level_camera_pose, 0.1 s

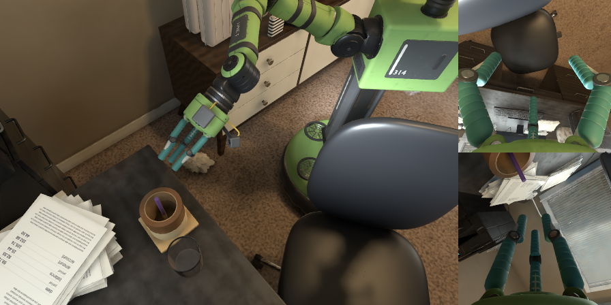R -128 512 332, -64 50 -58, 68 0 -74, 27. L 512 483 277, 0 100 0, 100 0 -8, 102. Camera 1469, -1 83 56, 100 1 0
R468628333436550442568500426027 L628621319500600500600500492102

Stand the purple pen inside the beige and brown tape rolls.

done
